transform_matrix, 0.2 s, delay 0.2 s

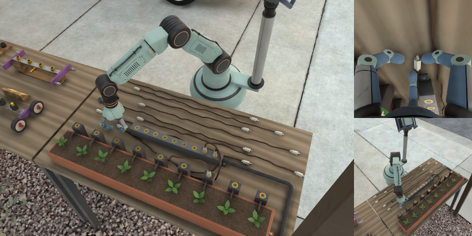R 479 -286 862, 5 1 -100, -69 72 -3, 39, tips 0 -27 133, 24 14 133, -24 14 132. Base. Camera 1095 350 1908, -57 -30 -77, -43 90 -3
matrix: -0.720 -0.693 0.048 0.479 -0.693 0.721 0.010 -0.286 -0.041 -0.026 -0.999 0.862; gripper: 0.039; thumb: 0.000 -0.027 0.133; index: 0.024 0.014 0.133; middle: -0.024 0.014 0.132
base: 0.000 0.000 0.000

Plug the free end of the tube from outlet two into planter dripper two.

matrix: -0.817 -0.561 0.133 0.478 -0.575 0.807 -0.136 -0.280 -0.031 -0.188 -0.982 0.882; thumb: 0.000 -0.027 0.134; index: 0.025 0.014 0.133
